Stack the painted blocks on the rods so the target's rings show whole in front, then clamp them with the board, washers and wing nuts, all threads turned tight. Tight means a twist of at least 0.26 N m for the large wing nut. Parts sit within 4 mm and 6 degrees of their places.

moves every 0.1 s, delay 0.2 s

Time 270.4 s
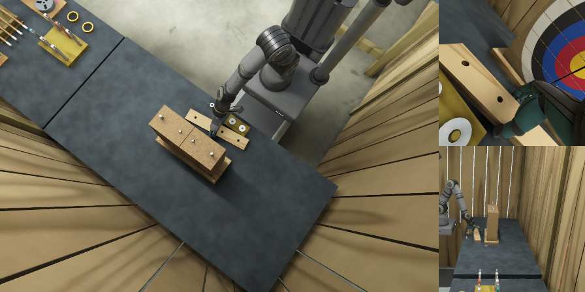C578 R495819337500600500451500413054t513503605i518569605m504570606e540704377

R500497500t501517499i500490499m500493499
R500495500t501525497i500485498m500492498
R499489500i500485498
R498481500499499500500t501524496i499482497m500490498
R494462499495499501500
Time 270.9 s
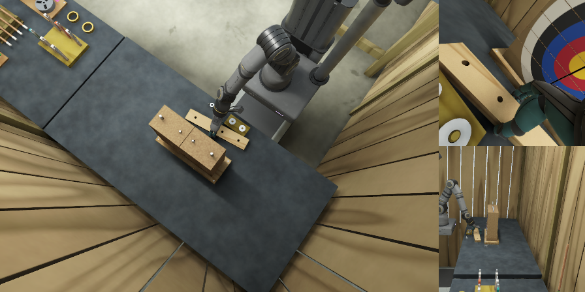C578 R495818337500600500451500413049t513507605i518568605m504568605e541704378

R491443499492498502500
R488428501490498503500i500484497
R488421503490498503500
R489419505491499502500
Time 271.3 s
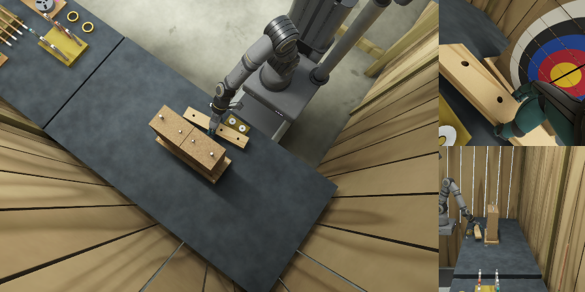C578 R493804336498600493453493412048t513506605i517566605m503567605e549700387

R490418507493500502500
R492418507495501502500
R493418507497502502500e538502518
R492418503499503502500
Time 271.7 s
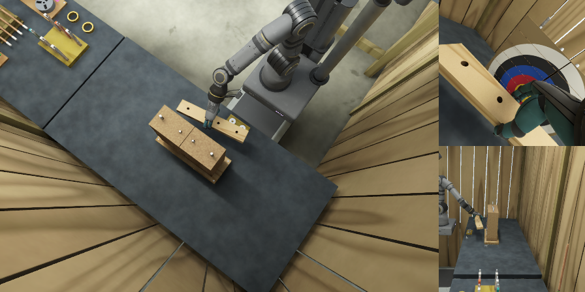C578 R490779337495599484454484413048t513506605i518566605m504567605e563698398

R491419499501504501500
R487421489502505500500
R482424480504506500500
R474432466505507498500
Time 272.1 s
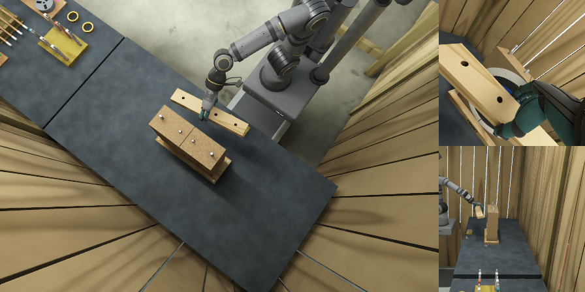C578 R487753338493598484451483414048t513506605i518566605m504567605e571698400

R467441455507508497500
R462453447508507495500
R460463444509507495500
R464476451507505495500
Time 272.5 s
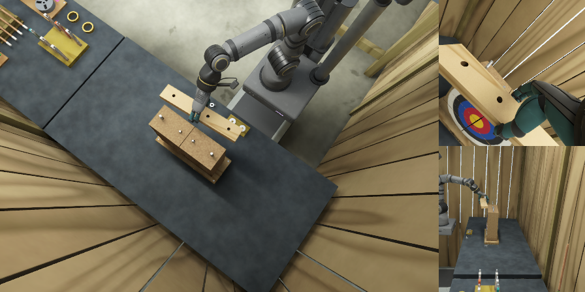C578 R479734326495600492445490417048t513506605i518566605m504567605e560698393

R471486461506504496500
R482494476
R491497488
R496498496500501500500
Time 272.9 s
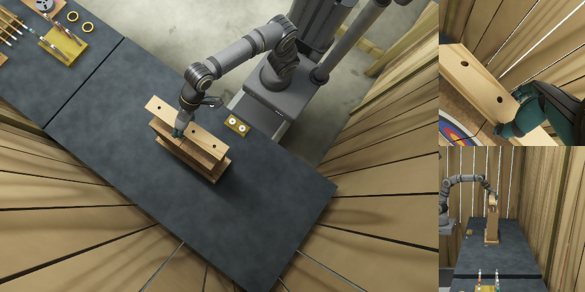C578 R469728313500600500441500419048t513506605i518566605m504567605e542702382

hold
hold
R500500500
hold
hold
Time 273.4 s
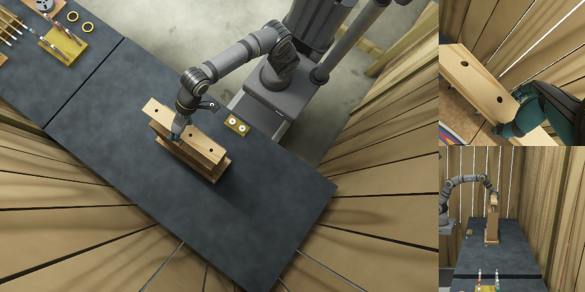C578 R468728312500600500440500420048t513506605i518566605m504567605e540703381

R500511500
R500522500499500501500
R500526500
R500522500
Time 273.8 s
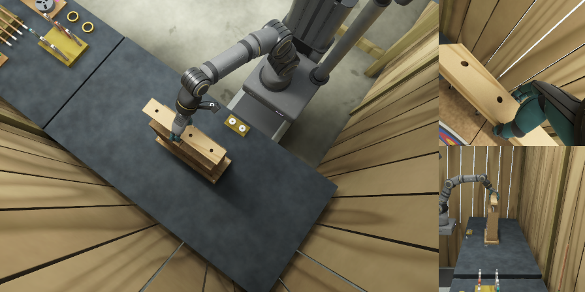C578 R468731312500600500440500420048t513506605i518566605m504567605e541702382

R500515500
R499511500
R500510500
R500511500
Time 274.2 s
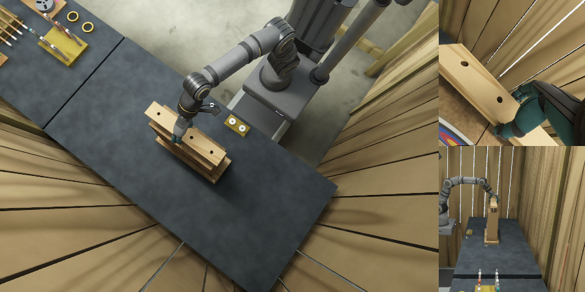C578 R468737312499600499440499420048t513506605i518566605m504567605e543702383

R500514500
R500516500
R499517500
R499516500t502525497i499484497
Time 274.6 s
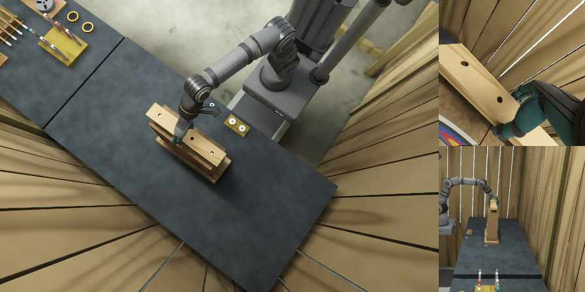C578 R468742312499600499440499420048t513506605i518566605m504567605e543701383

R499513500
R500511500
R500507500
hold
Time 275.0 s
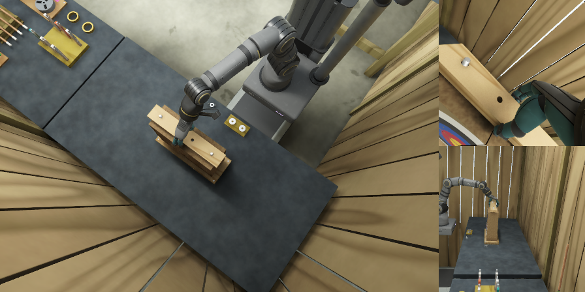C578 R468746312499600499440499420048t513506605i517566605m503567605e543701383

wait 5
R500499501
hold
hold
hold
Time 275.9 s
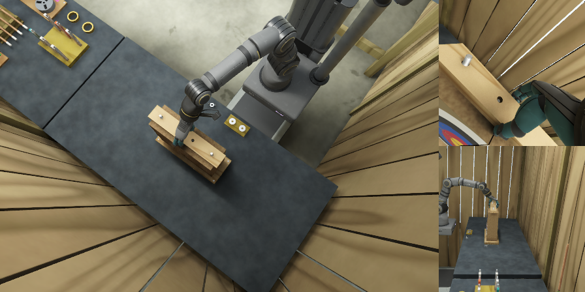C578 R468747312499600499440499420048t513506605i517566605m503567605e544701383

hold
Rt501513499i500492499m500496499
Rt501500500i500499500m500499500
Rt500499500i500501500m500501500
Rt500499500i500502500m500502500
Rt500499500i500502500m500502500
Rt500498500i500503500m500503500
Rt500494500i500509500m500508500
Rt500496500m500508500
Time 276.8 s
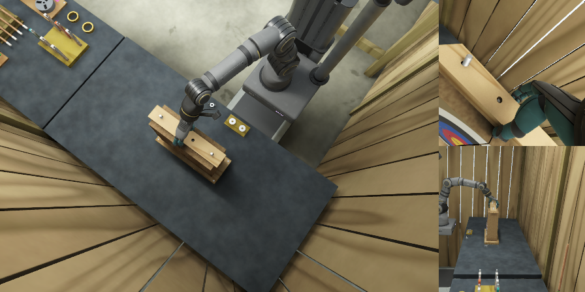C578 R468747312499600499440499420054t513502604i517569605m503570605e544701383

Rt500499500
Rt500502500
hold
hold
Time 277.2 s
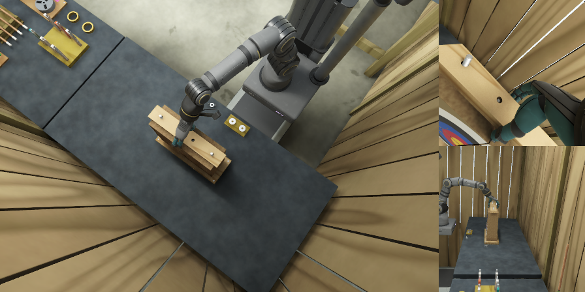C578 R468747312499600499440499420065t513500604i517577605m503577605e544701383

R500499500
R500496500
R499490500
R499484500
R503478504501503500500
R511473511502509500500
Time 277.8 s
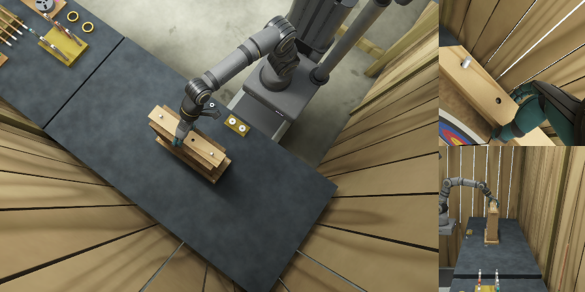C578 R468744312499600499440499420064t513500604i517577605m503577605e544701383

R523474521504518499500
R535481531505527499500
R542495537506535499500
R544510538506539499500
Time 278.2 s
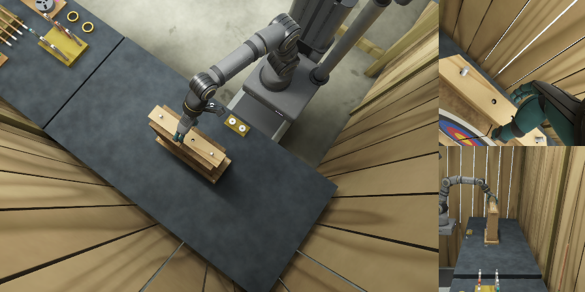C578 R474737317500600502429502429065t513500604i517577605m503577605e550699386

R540526533506541499500
R535541528505541498500
R530555521505541498500
R526565517504540498500
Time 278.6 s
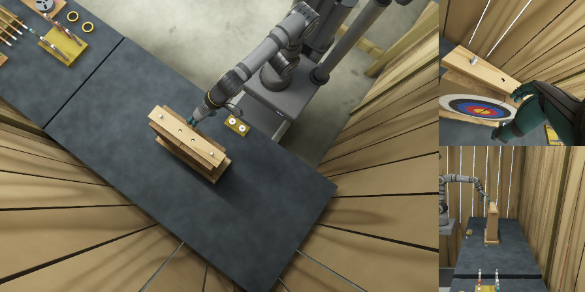C578 R487742328504600507407506465065t513500604i517578605m503577605e562698393

R523572514503539499500
R521575513502538500500
R522575514501538501500
R523574516500538503500
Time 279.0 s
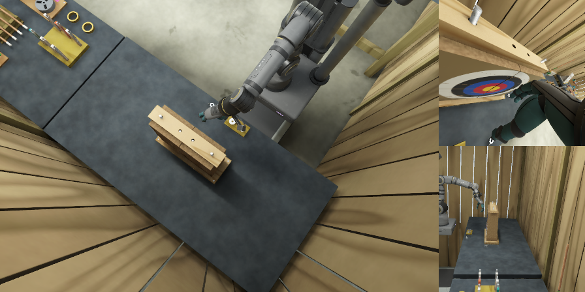C578 R495763333509599509401508506065t513500604i517578605m503577605e563698392

R526572519499538504500
R528570521499538505500
R530569523498538506500
R530569524498538507500
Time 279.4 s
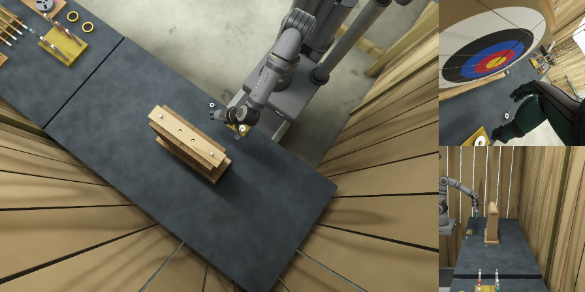C578 R504789339508600505413505549065t513500604i517578605m503577605e556698386

R527565522497533507500
R521556517498525506500e470515472
R513541511498516504500
R506524506
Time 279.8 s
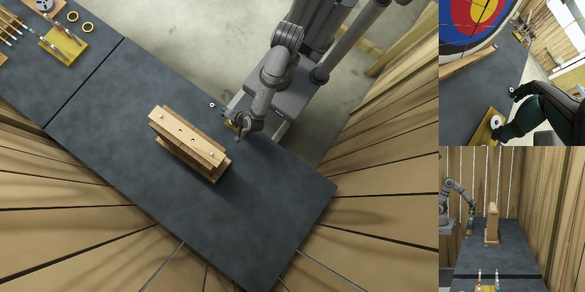C578 R511807345502600501432501574065t513500604i517578605m503577605e547702377

hold
hold
hold
hold
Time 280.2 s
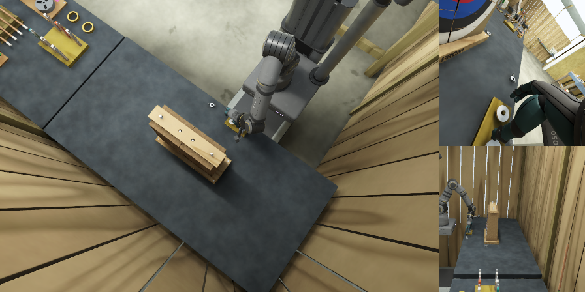C578 R513813346500600500438500578065t513500604i517578605m503577605e544704374

R499505500t500505500i500494500m500495500
R499509501500501500500
R499511501t500505500i500494500m500495500
R499510501t500505500i500494500m500495500
Rt500505500i500495500m500495500
Rt500505500i500495500m500495500
